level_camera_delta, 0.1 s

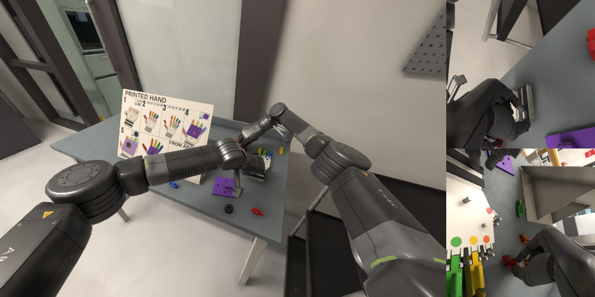R 121 444 593, -17 90 40, -92 0 -39, 0, tips 15 37 125, 16 57 126, 6 43 74, -10 40 66, -21 39 60. L 117 444 405, -5 87 48, -99 1 -11, 6, tips 15 -32 125, 15 -62 125, 6 -44 74, -10 -40 66, -21 -40 60. Base. Head -14 32. Camera 470, 2 62 78, 100 -3 0

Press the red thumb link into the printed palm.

R500496500500500500500t501505498i501494497m500500499r500500499l500500499 L499504500499500501501t501500500i500497501m500500500r500500500l500500500 B500500500
